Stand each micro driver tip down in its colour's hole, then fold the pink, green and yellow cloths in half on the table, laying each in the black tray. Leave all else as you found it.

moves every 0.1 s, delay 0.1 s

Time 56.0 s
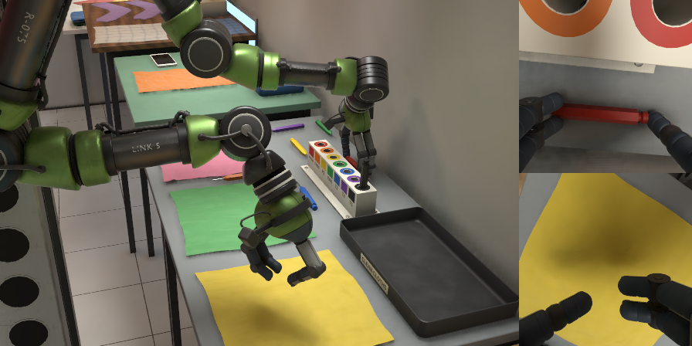C527 R510644431500600500421500561021t500480629i512519630m488519630e410586427 L556657565507600502470500595077t500547645i512453646m488453647e472585543

L479499528501506500500
L479500528501507500500
L479500528501508500500
L479500528500509500500
L479500528500509500500
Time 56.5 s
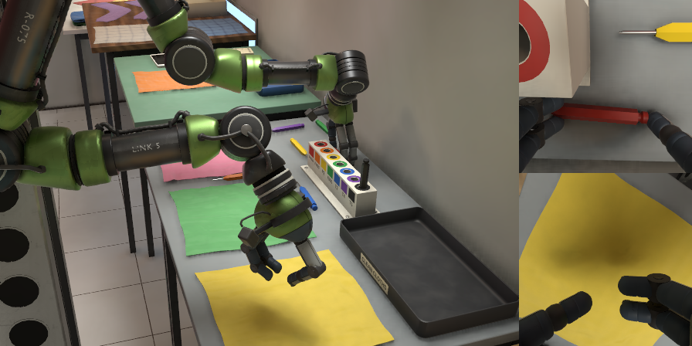C527 R510643431500600500421500561021t500480629i512519630m488519630e411586427 L548657576507600501479500598077t500547645i512453646m488454647e463590546

L479500528500509500500
L478500528501509500500
L475502527501509501500t500496500i500505500m500503500
L478500526501509500500i500505500m500504500
L482500522t500496500i500505500
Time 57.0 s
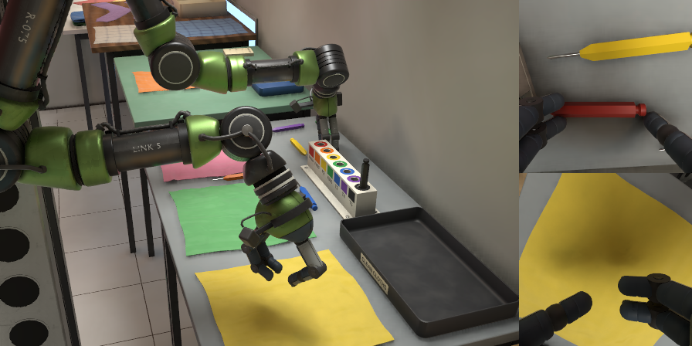C527 R510643431500600500421500561021t500480629i512519630m488519630e410586427 L540657587507600500491500600070t500543645i512454646m488458646e454593548

L487500518501505500500t500501500i500503500m500499500
L492500512i500503500m500498500
L495500507m500498500
Lm500498500
hold
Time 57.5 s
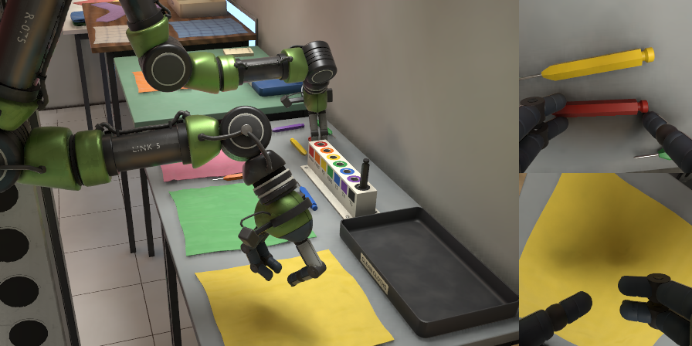C527 R510644431500600500421500561021t500480629i512519630m488519630e411586427 L537657592507600501495500600070t500544645i512456646m488457646e451594549

L499499500500500500500
R499496500e500497500 L499496500i500504501e500497500
R499489500e500490500 L500489500e500490500
R499480500e500482500 L500479500m500498501e500482500
R499471500e500476500 L500470499i500502500e500476500
